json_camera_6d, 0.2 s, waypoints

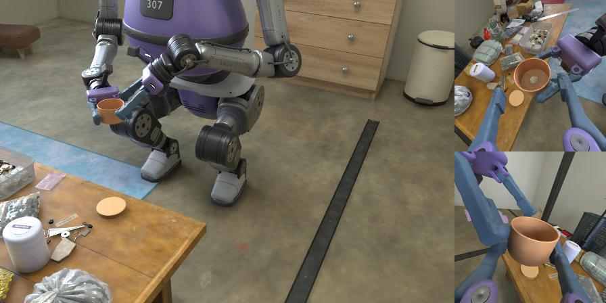R -302 -95 1123, 43 54 -72, -90 21 -38, 67. L -269 -122 1105, -77 59 24, -14 -53 83, 94. Camera 753, 2 -84 -54
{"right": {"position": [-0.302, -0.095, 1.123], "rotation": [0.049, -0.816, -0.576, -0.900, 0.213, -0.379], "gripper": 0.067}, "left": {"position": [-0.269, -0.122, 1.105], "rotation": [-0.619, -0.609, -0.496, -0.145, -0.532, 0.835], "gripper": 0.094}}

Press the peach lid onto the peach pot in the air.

{"right": {"position": [-0.301, -0.096, 1.123], "rotation": [0.049, -0.815, -0.577, -0.902, 0.212, -0.377], "gripper": 0.057}, "left": {"position": [-0.251, -0.093, 1.094], "rotation": [-0.621, -0.621, -0.479, -0.115, -0.533, 0.839], "gripper": 0.094}}
